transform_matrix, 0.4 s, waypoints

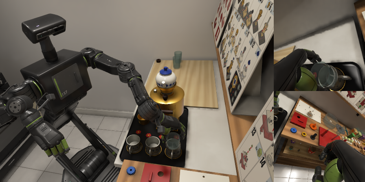R 392 -301 256, 0 0 -100, 100 0 0, 8, tips 17 31 106, 18 64 108, 7 43 74, -10 41 66, -22 39 60. L 667 72 106, 0 -1 -100, -64 -77 1, 72, tips 15 -3 124, 24 -91 125, 6 -90 126, -10 -41 65, -21 -39 59. Base. Camera 959 -502 827, -52 64 -56, 82 56 -12
right matrix: -0.003 1.000 -0.003 0.392 1.000 0.003 0.001 -0.301 0.001 -0.003 -1.000 0.256; gripper: 0.008; thumb: 0.017 0.031 0.106; index: 0.018 0.064 0.108; middle: 0.007 0.043 0.074; ring: -0.010 0.041 0.066; little: -0.022 0.039 0.060
left matrix: 0.769 -0.639 -0.004 0.667 -0.639 -0.769 -0.014 0.072 0.005 0.013 -1.000 0.106; gripper: 0.072; thumb: 0.015 -0.003 0.124; index: 0.024 -0.091 0.125; middle: 0.006 -0.090 0.126; ring: -0.010 -0.041 0.065; little: -0.021 -0.039 0.059
base: 0.000 0.000 0.000

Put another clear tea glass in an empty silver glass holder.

right matrix: -0.003 1.000 -0.003 0.392 1.000 0.003 0.001 -0.300 0.001 -0.003 -1.000 0.257; thumb: 0.017 0.031 0.107; index: 0.018 0.063 0.108; little: -0.021 0.039 0.060
left matrix: 0.769 -0.639 -0.004 0.675 -0.639 -0.769 -0.014 0.135 0.006 0.013 -1.000 0.231; gripper: 0.080; thumb: 0.015 0.002 0.124; index: 0.023 -0.095 0.125; middle: 0.006 -0.094 0.126; little: -0.021 -0.040 0.059
